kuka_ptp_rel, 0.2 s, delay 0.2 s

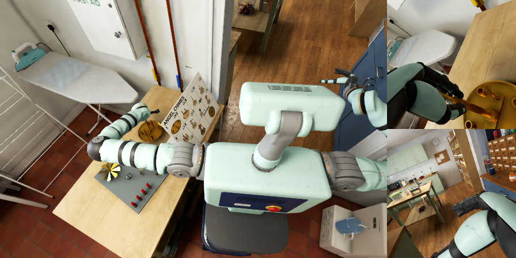R joints -3 84 20 138 -157 65 -64, 436 -323 1302, 71 60 -37, 65 -76 3, 81, tips 13 -10 103, 18 89 104, 3 90 105. L joints -2 91 -20 106 61 -61 93, 380 552 997, -1 0 -100, -76 -65 0, 4, tips 14 -30 104, 21 -48 106, 5 -45 104. Torso joints 375. Base. Camera -234 143 1871, 54 11 -83, 11 -99 -6

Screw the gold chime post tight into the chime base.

R: PTP_REL {A1 -0.03, A2 0.06, A3 0.21, A4 0.03, A5 0.14, A6 0.09, A7 -0.05}
L: PTP_REL {A1 3.78, A2 2.96, A3 -7.01, A4 -4.34, A5 22.46, A6 12.21, A7 -37.74}
L: GRIP(0.0)
